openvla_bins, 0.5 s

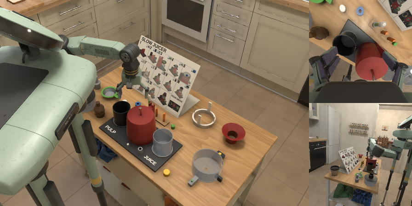R -102 -32 1352, 1 72 70, 100 6 -7, 114. Base. Camera 1100, -1 -72 -70

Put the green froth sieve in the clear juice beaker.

74 99 201 128 136 135 241 128 128 128
